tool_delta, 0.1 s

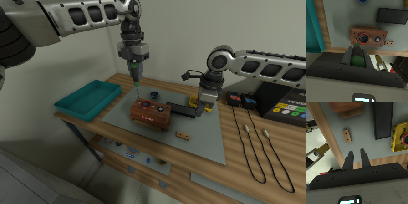R 189 300 298, 0 100 -1, 36 1 93, 22. L -71 193 404, 1 100 0, 87 -1 -50, 29. Base. Head 0 40. Camera 1293, 0 64 77, 100 0 0

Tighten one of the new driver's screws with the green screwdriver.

R500500500500500500500 L498501506500499561471 B500500500
